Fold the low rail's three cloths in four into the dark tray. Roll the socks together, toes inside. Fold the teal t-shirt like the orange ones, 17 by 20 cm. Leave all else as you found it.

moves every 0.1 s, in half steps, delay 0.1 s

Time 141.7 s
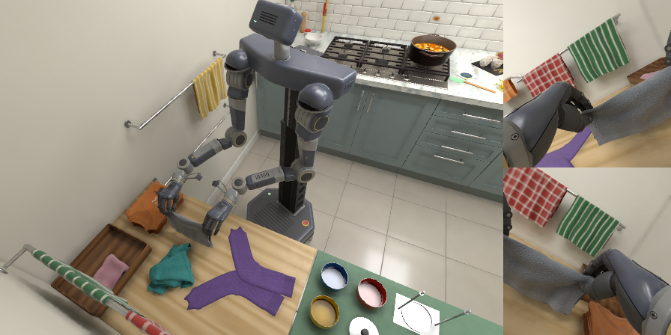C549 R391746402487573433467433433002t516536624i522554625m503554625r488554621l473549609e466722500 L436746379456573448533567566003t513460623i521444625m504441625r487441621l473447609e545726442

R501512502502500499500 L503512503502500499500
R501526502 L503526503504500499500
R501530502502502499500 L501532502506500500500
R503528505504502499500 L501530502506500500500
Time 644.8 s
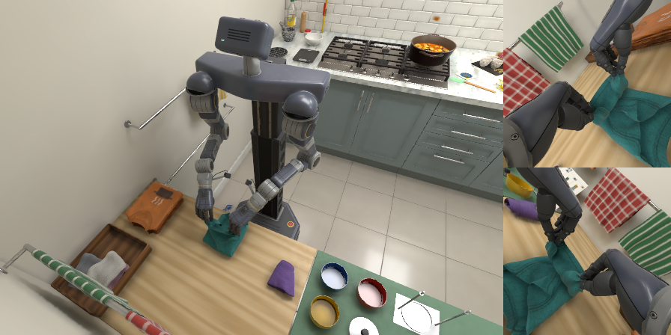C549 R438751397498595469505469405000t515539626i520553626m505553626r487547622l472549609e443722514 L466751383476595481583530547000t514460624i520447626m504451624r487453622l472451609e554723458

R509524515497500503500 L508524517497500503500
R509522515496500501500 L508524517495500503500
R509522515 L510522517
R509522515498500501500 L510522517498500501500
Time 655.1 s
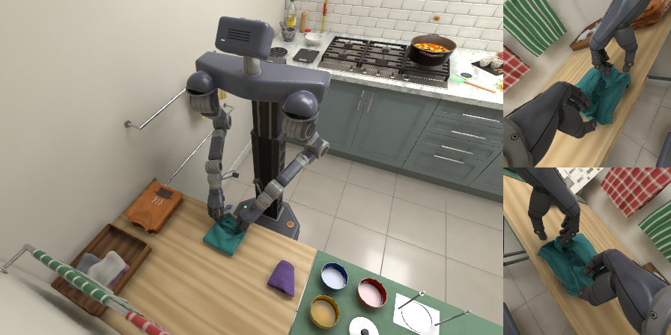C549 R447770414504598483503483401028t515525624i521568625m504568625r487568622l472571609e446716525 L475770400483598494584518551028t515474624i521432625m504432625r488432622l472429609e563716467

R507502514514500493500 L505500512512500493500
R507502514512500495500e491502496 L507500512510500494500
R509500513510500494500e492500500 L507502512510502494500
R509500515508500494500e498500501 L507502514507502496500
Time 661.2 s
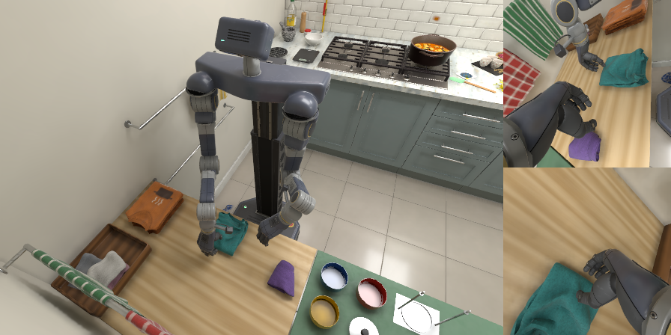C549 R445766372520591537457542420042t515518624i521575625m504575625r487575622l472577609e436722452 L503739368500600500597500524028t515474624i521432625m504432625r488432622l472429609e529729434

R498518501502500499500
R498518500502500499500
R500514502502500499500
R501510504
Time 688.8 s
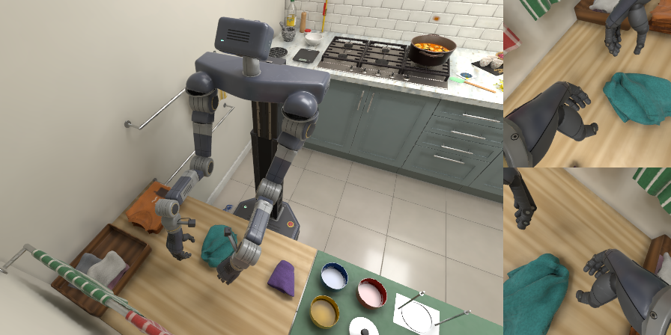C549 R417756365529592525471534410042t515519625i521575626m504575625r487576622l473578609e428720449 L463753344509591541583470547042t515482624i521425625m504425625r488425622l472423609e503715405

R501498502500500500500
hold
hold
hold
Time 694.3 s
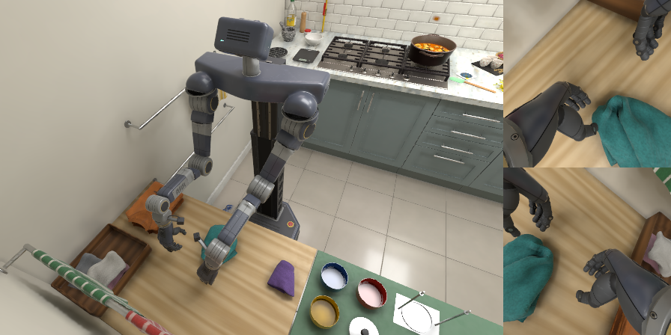C549 R406759376530590533464543417042t515519625i521575626m504575625r487576622l473578609e426720451 L441768349513589544568460561042t515482624i521425625m504425625r488425622l472423609e495711406

R501500502 L501516502
R501502502 L501516502
L501516504
L501516504
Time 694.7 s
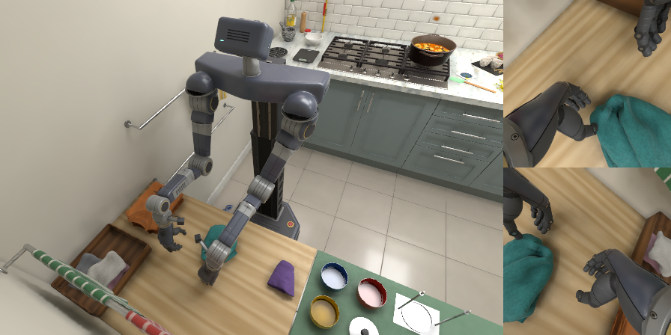C549 R406759376530590533464543417042t515519625i521575626m504575625r487576622l473578609e426720452 L441772349512589544568460561042t515482624i521425625m504425625r488425622l472423609e496711406

R501502502 L501514502
L501508502
hold
R502498500
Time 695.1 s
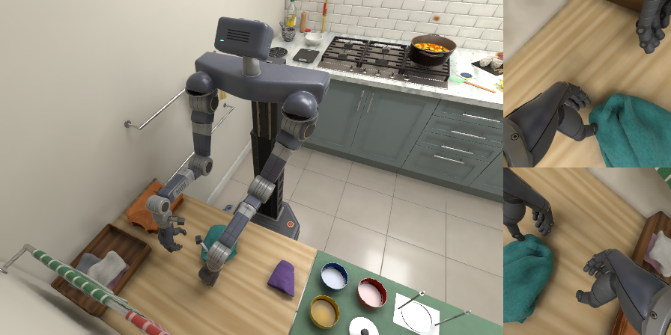C549 R406760376530590533464543417042t515519625i521575626m504575625r487576622l473578609e426721452 L441774349512589544568460561042t515482624i521425625m504425625r488425622l472423609e496711406

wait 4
R504498501
hold
hold
hold
L503498505
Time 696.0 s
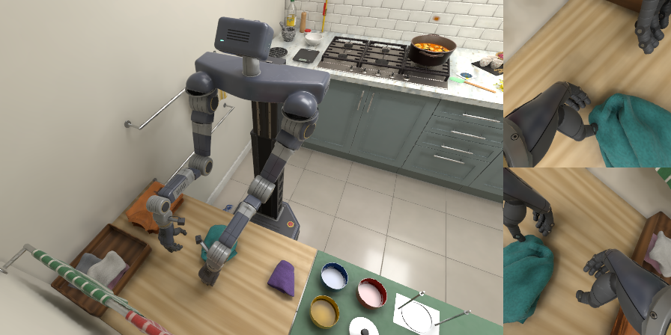C549 R406760376530590533464542417042t515519625i521575626m504575625r487576622l473578609e426721452 L441774349512589544568460561042t515482624i521425625m504425625r488425622l472423609e496711406

L504500509
L505500514
L505500514
L503500511
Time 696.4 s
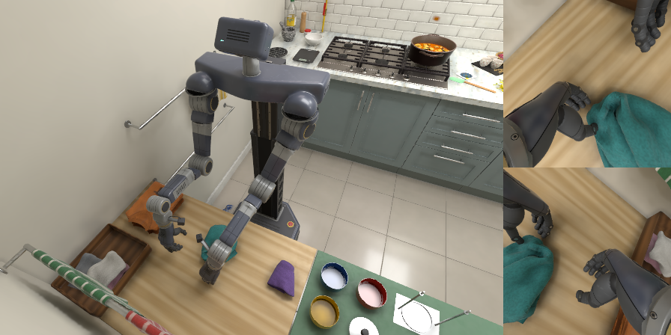C549 R406760376530590533464543417042t515519625i521575626m504575625r487576622l473578609e426721452 L441774351512589544568460561042t515482624i521425625m504425625r488425622l472423609e497712407

L503500511
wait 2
L501498502
hold
Lt500496500i500503500m500504500r500505500l500504500
Lt500495500i500504500l500505500
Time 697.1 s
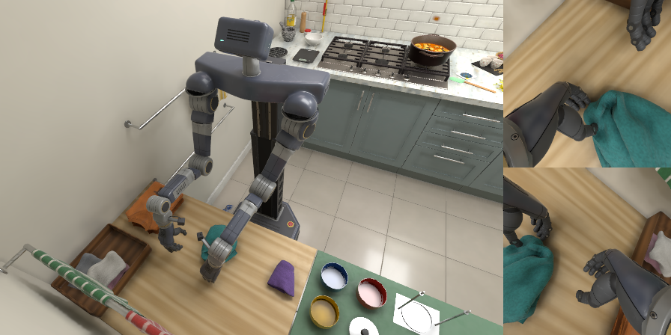C549 R406760376530590533464543417042t515519625i521575626m504575625r487576622l473578609e426721452 L442775353512589544568460561042t515482624i521425625m504425625r488425622l472423609e498714409

Lt500495500i500504500m500505500r500506500l500505500
Lt500496500i500504500m500505500r500506500l500505500
Lt500496500i500504500m500505500r500506500l500505500
Lt500496500i500504500m500505500r500506500l500505500
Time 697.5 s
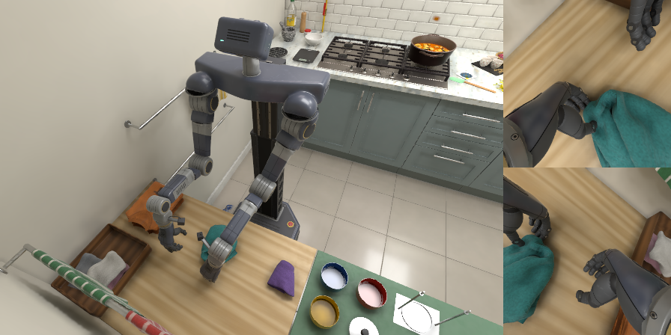C549 R406760376530590533464542417042t515519625i521575626m504575625r487576622l473578609e426721452 L442775353512589544568460561031t515476624i521429625m504431625r488432622l472429609e498714409

Lt500496500i500504500m500505500r500506500l500505500
Lt500496500i500504500m500505500r500506500l500505500
Lt500496500i500504500m500505500r500506500l500505500
Lt500495500i500504500m500505500r500506500l500505500
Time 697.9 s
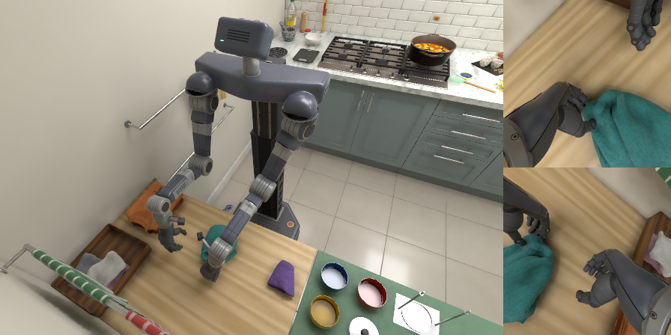C549 R406760376530590533464543417042t515519625i521575626m504575625r487576622l473578609e426721452 L442775353512589544568460561022t515472624i521434625m504437625r488440622l472435609e498714409

L501500502t500495500i500505500m500505500r500506500l500505500
Lt500495500i500505500m500505500r500506500l500505500
Lt500494500i500505500m500505500r500506499l500505500
Lt500494500i500505500m500505500r500506499l500505500
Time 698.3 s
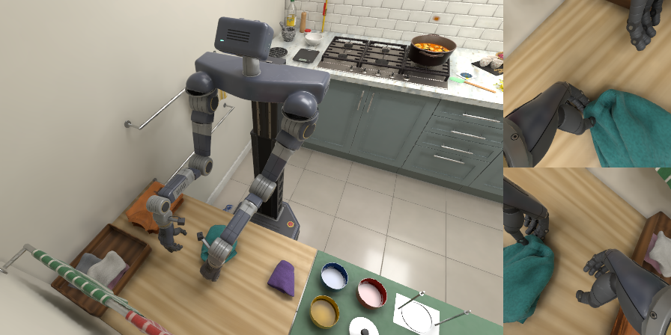C549 R406760376530590533464543417042t515519625i521575626m504575625r487576622l473578609e426721452 L442775353512589544568460561011t515468625i521439625m504443625r488447622l472442609e498714409

Lt500493500i500506500m500505500l500506500
Lt500492500i500506500m500505500r500502500l500506500
Lt500490499i500507499m500506499
Lt500495498i499508498
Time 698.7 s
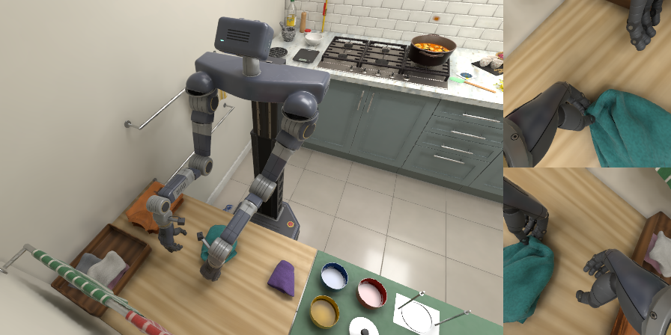C549 R406760376530590533464542417042t515519625i521575626m504575625r487576622l473578609e426721452 L442775353512589544568460561004t515465626i522444626m504448626r487453621l472449610e498714409

Li499509498
Lt501481494i499508497m500505497
Lt503470490i499512495m501507496
Lt504461484i498516492m501509495
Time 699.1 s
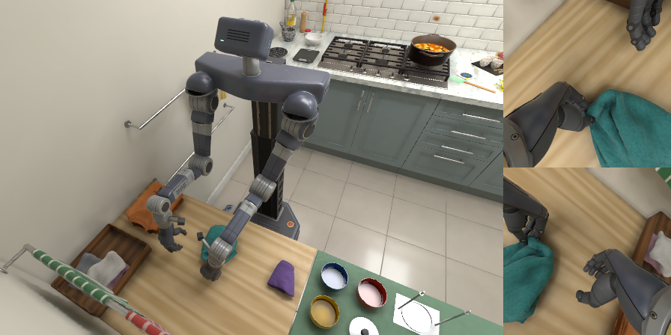C549 R406760376530590533464543417042t515519625i521575626m504575625r487576622l473578609e426721452 L442775353512589544568460561002t514466626i521448626m504450626r487453621l472451609e498714409

hold
hold
Li494516493
L501500502t503468485
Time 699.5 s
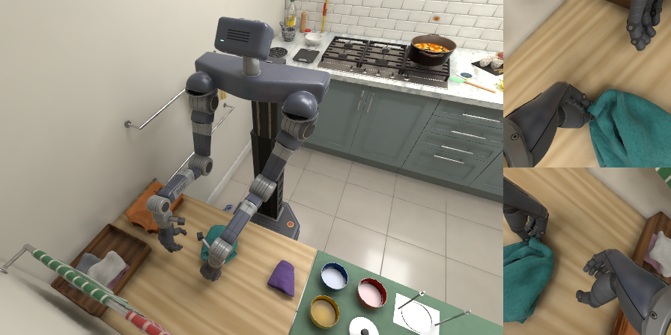C549 R406760376530590533464543417042t515519625i521575626m504575625r487576622l473578609e426721452 L442775353512589544568460561000t515459625i526447626m503449626r487453621l472451609e498714409

hold
L501500502
hold
L503502503
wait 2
L501500502
hold
L501502502
hold
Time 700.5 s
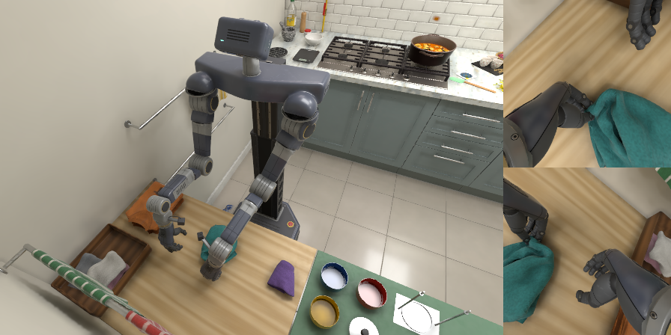C549 R406760376530590533464542417042t515519625i521575626m504575625r487576622l473578609e426721452 L442775353512589544568460561000t515459625i526447626m503449626r487453621l472451609e498714409

hold
L503500503
hold
L501502502
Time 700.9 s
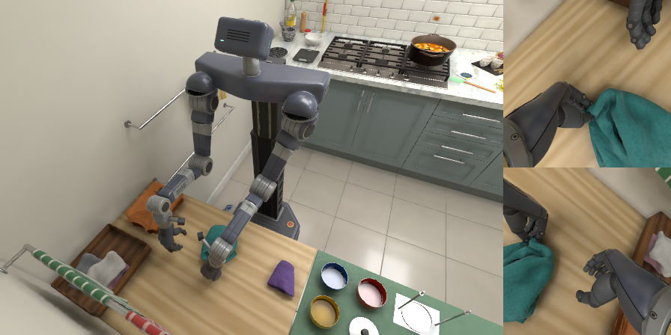C549 R406760376530590533464542417042t515519625i521575626m504575625r487576622l473578609e426721452 L442775353512589544568460561000t515459625i526447626m503449626r487453621l472451609e498714409

hold
L501500502
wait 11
L506494500
L511488497499502498500
L514486495
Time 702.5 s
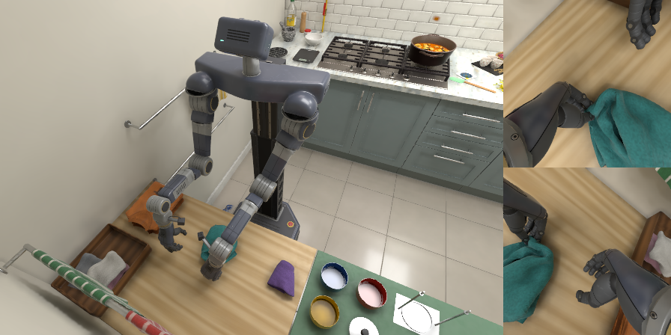C549 R406760376530590533464543417042t515519625i521575626m504575625r487576622l473578609e426721452 L443775353513589544568460561000t515459625i526447626m503449626r487453621l472451609e498714409

L512486495500500500500
L512486495
L512484495
L514488493500502502500
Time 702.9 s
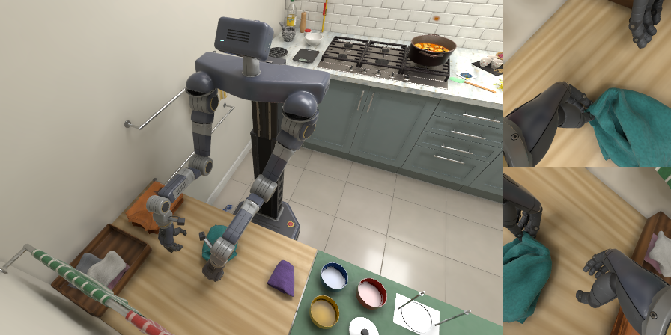C549 R406760376530590533464543417042t515519625i521575626m504575625r487576622l473578609e426721452 L445772352513589544568460561000t515459625i526447626m503449626r487453621l472451609e499714409

L517490492499506504500
L518492492501506504500
L521494491501504504500
L521494491501504504500
